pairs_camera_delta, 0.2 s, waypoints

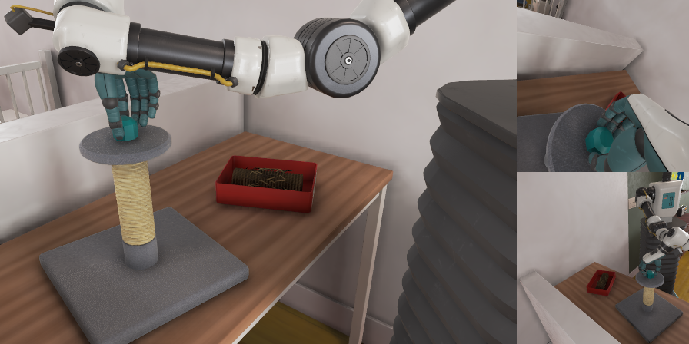R -218 -76 693, -2 90 44, 1 -44 90, 38, tips 13 21 124, 21 74 125, 3 72 125, -12 69 122, -27 70 109. Base. Camera 536, 1 -90 -44

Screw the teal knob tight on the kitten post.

position x=+1 y=+0 z=+0 rotation rx=+0.4 ry=-19.9 rz=-10.0 grip=+12 thumb thumb_x=+1 thumb_y=-7 thumb_z=+0 index index_x=+0 index_y=+4 index_z=+0 middle middle_x=+0 middle_y=+6 middle_z=+0 ring ring_x=+0 ring_y=+9 ring_z=+0 little little_x=+0 little_y=+9 little_z=+0 | base forward=+0 left=+0 turn_left=+0.0
